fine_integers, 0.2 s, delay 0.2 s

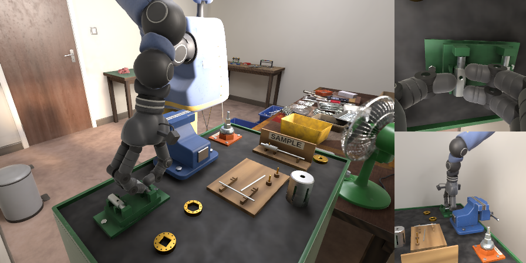R 555 -780 38, 1 -23 -97, 1 -97 23, 8, tips 0 -16 159, 15 15 161, -15 15 160. Base. Camera 919 -1001 369, -60 68 -42, 75 67 1
55517,-77997,3843,29094,101,124,813,0,-1607,15906,1517,1458,16051,-1517,1454,16046,0,0,0

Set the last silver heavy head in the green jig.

55531,-78009,3821,29090,100,134,1545,0,-2029,15910,1517,1865,16052,-1517,1866,16045,-2,1,3
